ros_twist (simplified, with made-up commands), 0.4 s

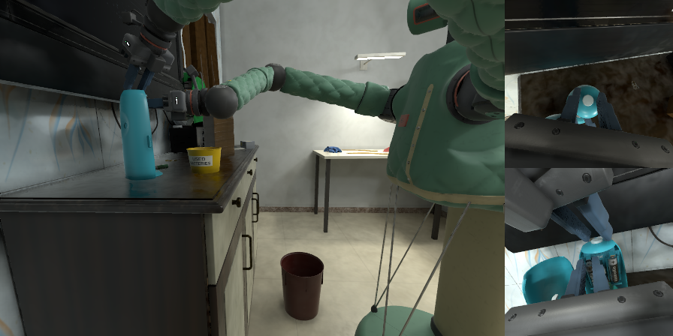R 940 208 1145, 99 14 -1, 14 -99 0, 13. L 964 191 1191, 63 -28 -72, -41 -91 0, 28. Base. Camera 598 786 1077, 9 -98 -17, -100 -9 -2

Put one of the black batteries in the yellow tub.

right_twist: {linear: {x: -0.029, y: -0.006, z: 0.000}, angular: {x: 0.00, y: 0.00, z: 0.00}}
right_gripper: {position: 0.000}
left_twist: {linear: {x: 0.000, y: 0.000, z: 0.000}, angular: {x: 0.00, y: 0.00, z: 0.00}}
left_gripper: {position: 0.029}
cmd_vel: {linear: {x: 0.000, y: 0.000}, angular: {z: 0.000}}
